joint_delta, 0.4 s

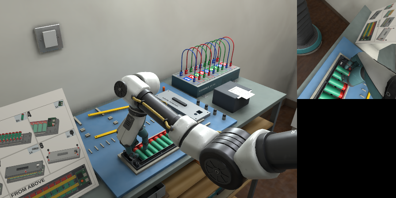R joints 41 6 64 21 -102 -78, 545 -261 44, -6 -34 -94, 18 92 -35, 10, tips 15 30 124, 16 65 125, 7 44 64, -10 42 56, -22 42 52. Torso joints 430. Base. Camera 124 170 595, 57 -64 -51, -75 -66 -1

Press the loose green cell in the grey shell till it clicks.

R500500511501489504501t500498500i500501500m500498508r500498508l500498505 B500500500
